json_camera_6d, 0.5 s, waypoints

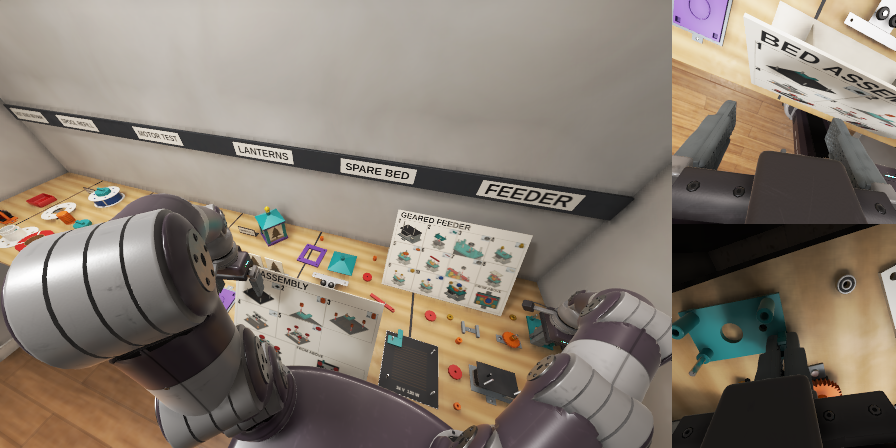R 641 370 715, 1 73 68, -40 63 -67, 7. L -245 161 569, 0 72 69, 100 6 -6, 94. Base. Camera 1581, 0 -73 -69
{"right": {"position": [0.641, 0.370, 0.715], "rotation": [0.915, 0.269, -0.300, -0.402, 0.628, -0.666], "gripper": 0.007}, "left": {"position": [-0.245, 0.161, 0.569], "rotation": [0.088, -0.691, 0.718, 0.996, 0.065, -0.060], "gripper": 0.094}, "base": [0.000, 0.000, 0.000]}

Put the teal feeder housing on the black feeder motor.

{"right": {"position": [0.615, 0.326, 0.673], "rotation": [0.882, 0.316, -0.350, -0.471, 0.606, -0.641], "gripper": 0.000}, "left": {"position": [-0.244, 0.162, 0.569], "rotation": [0.088, -0.691, 0.717, 0.996, 0.064, -0.060], "gripper": 0.094}, "base": [0.000, 0.000, 0.000]}
